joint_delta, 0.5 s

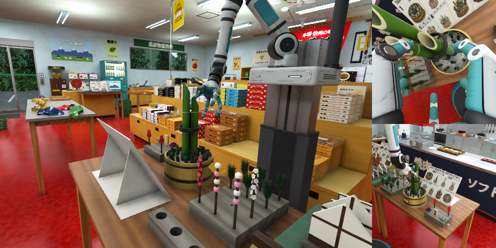R joints 41 31 141 106 39 31, 448 -139 1057, 62 27 -74, -77 2 -64, 123, tips 0 -71 147, 65 -21 147, 41 56 147, -41 55 147, -66 -21 147. Torso joints 887. Base. Camera 1084 579 1190, -58 -78 -22, -80 59 2

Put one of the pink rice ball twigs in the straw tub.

R402466509341490719467t500514500i480507500m489484500r513484500l520507500 B500500500
